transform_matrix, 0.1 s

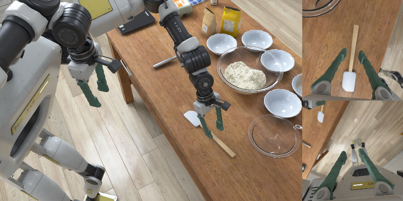R 348 62 433, 0 0 -100, 0 -100 0, 42. L 673 269 48, 31 -22 -92, -60 -80 0, 41. Camera 716 -377 1087, -26 55 -79, 95 31 -9
right matrix: 1.000 0.001 0.002 0.348 0.001 -1.000 0.001 0.062 0.002 -0.001 -1.000 0.433; gripper: 0.042
left matrix: 0.741 -0.597 0.307 0.673 -0.553 -0.802 -0.224 0.269 0.380 -0.003 -0.925 0.048; gripper: 0.041

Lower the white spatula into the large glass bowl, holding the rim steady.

right matrix: 1.000 0.002 0.001 0.349 0.002 -1.000 0.000 0.063 0.001 0.000 -1.000 0.432
left matrix: 0.758 -0.576 0.307 0.659 -0.531 -0.818 -0.222 0.278 0.379 0.005 -0.925 0.034; gripper: 0.042
